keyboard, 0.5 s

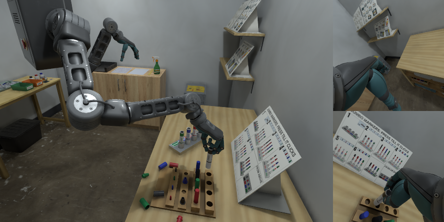R 190 484 629, 0 100 -1, 94 -1 -34, 14, tips 15 32 124, 24 61 126, 6 60 125, -10 42 56. L -230 249 1249, 0 100 0, -76 0 -65, 96, tips 15 12 123, 21 -106 124, 4 -106 125, -13 -107 122. Camera 669, 1 44 90, 100 -2 0

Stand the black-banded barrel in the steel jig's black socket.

R> d8 r7 w117 q9 x14
